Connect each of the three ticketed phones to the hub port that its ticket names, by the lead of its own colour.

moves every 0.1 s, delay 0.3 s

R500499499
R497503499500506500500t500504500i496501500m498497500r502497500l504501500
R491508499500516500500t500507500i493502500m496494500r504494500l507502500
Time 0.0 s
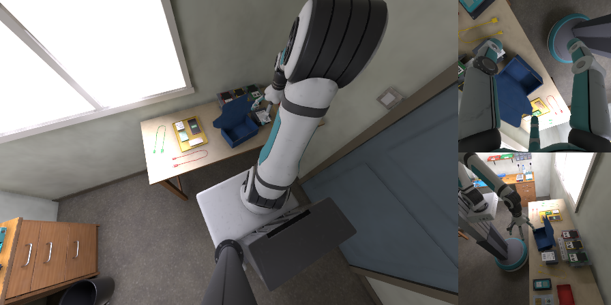C562 R552650392500600500410500456158t500410647i585472647m553573647r447573647l415472647e533530310

R486511498500523500500t500510500i491503500m494492500r506492500l509503500
R484512499500526500500t500510500i490503500m494492500r506492500l510503500
R484513499500527500500t500509500i490503500m494492500r506492500l510503500
R484513498500528500500t500506500i490504500m494491500r506491500l510504500
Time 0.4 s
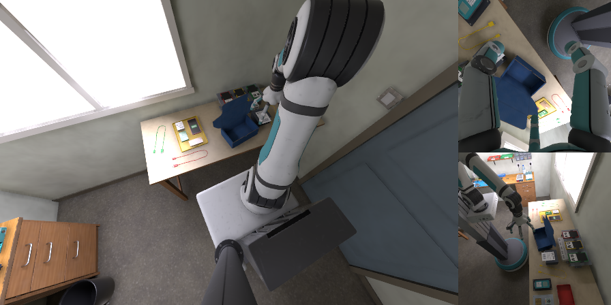C562 R549653392500600500403500475149t500417647i578474647m549567647r451567647l422474647e533530311

R484513498501528500500t500505500i490504500m494491500r506491500l510504500
R484513498501528500500t500505500i490504500m494491500r506491500l510504500
R484513499500528501500t500507500i490503500m493491500r507491500l510503500
R484513499500527501500t500507500i489503500m493491500r507491500l511503500
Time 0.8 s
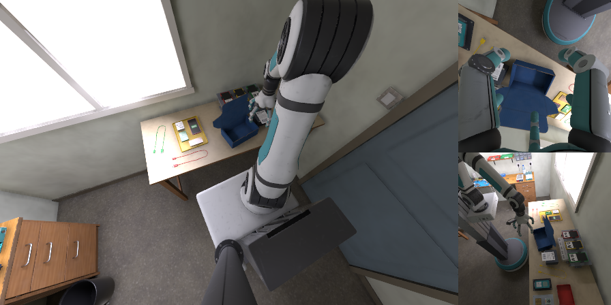C562 R543658391500600500401500511129t500426647i568478647m542558647r458558647l432478647e532531313

R484514499500527500500t500508500i489503500m493491500r507491500l511503500
R484513498500528500500t500508500i489503500m493491500r507491500l511503500
R484513498500528500500t500509500i489504500m493491500r507491500l511504500
R484513498500528500500t500509500i490503500m494491500r506491500l510504500
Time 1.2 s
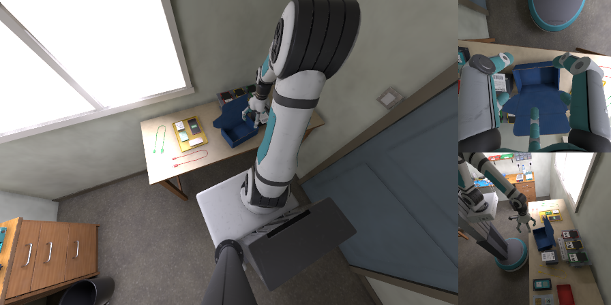C562 R536664391500600500413500550106t500434647i556482647m534547647r466547647l444482647e530532316

R484513499501528500500t500509500i495502500m497496500r503496500l505502500
R484513498501527501500t500510500i496501500m498496500r502496500l504501500
R484513498500527501500t500510500
R484513498500528500500t500506499i490503498m494492498r506492498l510503498
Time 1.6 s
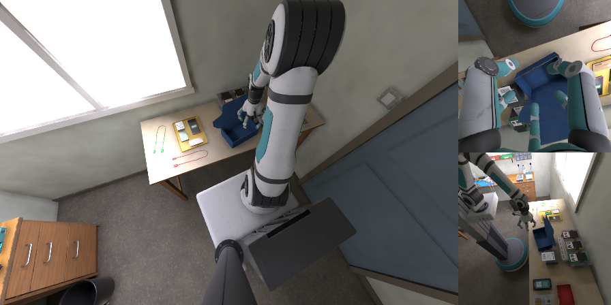C562 R528671391501600500446500584080t500446647i543486647m527537647r473537647l457486647e527534321

R485513499500528500500t500516495i476508491m485480491r515480491l524508491
R484514499500528500500t500502500i499500500m499500500r501500500l501500500
R484515499500528501500i508498502m505506502r495507502l492498502
R484516499501527501500
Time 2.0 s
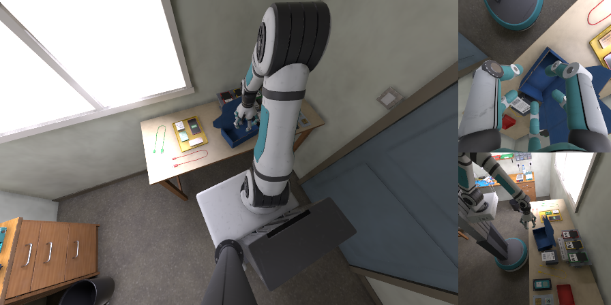C562 R520677391500600500484500599059t500458646i533489645m521528645r479528645l467489645e525536325

R484517500501527500500m504506501r496506501l493498501
R483518500500528500500
R483520501500528500500
R483522502500527500500
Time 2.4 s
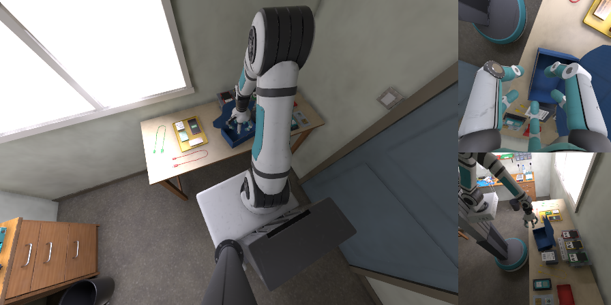C562 R513684391500600500525500597069t500457647i540487647m525534647r475534647l460487647e521540330

R484524502501525501500
R485525504501522501500
R486526505500519500500
R487527505500516500500
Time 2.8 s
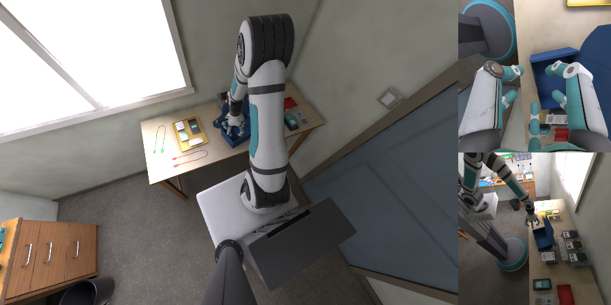C562 R506694392500600500561500579070t500457647i541487647m525535646r475535646l459487646e517545337

R488527506501514501500
R489526506501513501500
R493518504500509500500
R497507501500504500500
